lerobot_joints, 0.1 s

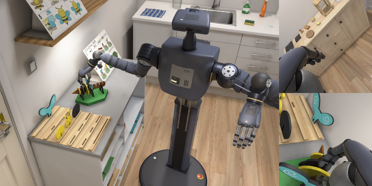R joints -36 20 86 96 63 -75 -33, 79 -698 139, 5 -2 -100, 80 -60 5, 14, tips 15 31 124, 24 60 126, 6 60 125, -10 41 59, -22 41 53. L joints 56 79 -17 125 83 -98 38, 422 358 457, 0 0 -100, -100 0 0, 96, tips 15 12 123, 21 -106 124, 4 -106 125, -13 -107 122, -28 -104 102. Torso joints 791. Base. Camera 1286 347 1223, -71 -36 -60, -46 89 2
{"right_j1.pos": -36.4, "right_j2.pos": 20.1, "right_j3.pos": 86.4, "right_j4.pos": 95.6, "right_j5.pos": 62.9, "right_j6.pos": -75.1, "right_j7.pos": -33.4, "right_grip.pos": 15, "right_thumb_x.pos": 14.7, "right_thumb_y.pos": 31.5, "right_thumb_z.pos": 124.4, "right_index_x.pos": 24.4, "right_index_y.pos": 60.4, "right_index_z.pos": 125.7, "right_middle_x.pos": 6.2, "right_middle_y.pos": 60.5, "right_middle_z.pos": 125.1, "right_ring_x.pos": -10.1, "right_ring_y.pos": 41.2, "right_ring_z.pos": 58.6, "right_little_x.pos": -22.2, "right_little_y.pos": 40.8, "right_little_z.pos": 53.5, "left_j1.pos": 55.9, "left_j2.pos": 78.8, "left_j3.pos": -17.1, "left_j4.pos": 125.2, "left_j5.pos": 82.5, "left_j6.pos": -97.8, "left_j7.pos": 38.2, "left_grip.pos": 100, "left_thumb_x.pos": 15.1, "left_thumb_y.pos": 12.0, "left_thumb_z.pos": 123.1, "left_index_x.pos": 21.1, "left_index_y.pos": -105.7, "left_index_z.pos": 124.2, "left_middle_x.pos": 4.0, "left_middle_y.pos": -106.2, "left_middle_z.pos": 125.3, "left_ring_x.pos": -12.5, "left_ring_y.pos": -106.9, "left_ring_z.pos": 121.5, "left_little_x.pos": -28.1, "left_little_y.pos": -104.4, "left_little_z.pos": 102.2, "t1.pos": 790.8, "forward.pos": 0.0, "left.pos": 0.0, "turn_left.pos": 0.0}

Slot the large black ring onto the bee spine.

{"right_j1.pos": -36.5, "right_j2.pos": 20.1, "right_j3.pos": 86.5, "right_j4.pos": 95.8, "right_j5.pos": 62.9, "right_j6.pos": -75.2, "right_j7.pos": -33.1, "right_grip.pos": 14, "right_thumb_x.pos": 15.5, "right_thumb_y.pos": 32.7, "right_thumb_z.pos": 124.4, "right_index_x.pos": 24.4, "right_index_y.pos": 61.7, "right_index_z.pos": 125.8, "right_middle_x.pos": 6.1, "right_middle_y.pos": 61.2, "right_middle_z.pos": 125.1, "right_ring_x.pos": -10.1, "right_ring_y.pos": 40.5, "right_ring_z.pos": 63.9, "right_little_x.pos": -21.2, "right_little_y.pos": 39.8, "right_little_z.pos": 56.5, "left_j1.pos": 55.9, "left_j2.pos": 78.9, "left_j3.pos": -17.1, "left_j4.pos": 125.2, "left_j5.pos": 82.5, "left_j6.pos": -97.8, "left_j7.pos": 38.2, "left_grip.pos": 100, "left_thumb_x.pos": 15.1, "left_thumb_y.pos": 12.0, "left_thumb_z.pos": 123.1, "left_index_x.pos": 21.1, "left_index_y.pos": -105.7, "left_index_z.pos": 124.2, "left_middle_x.pos": 4.0, "left_middle_y.pos": -106.2, "left_middle_z.pos": 125.3, "left_ring_x.pos": -12.5, "left_ring_y.pos": -106.9, "left_ring_z.pos": 121.5, "left_little_x.pos": -28.1, "left_little_y.pos": -104.4, "left_little_z.pos": 102.2, "t1.pos": 790.8, "forward.pos": 0.0, "left.pos": -0.1, "turn_left.pos": 0.0}
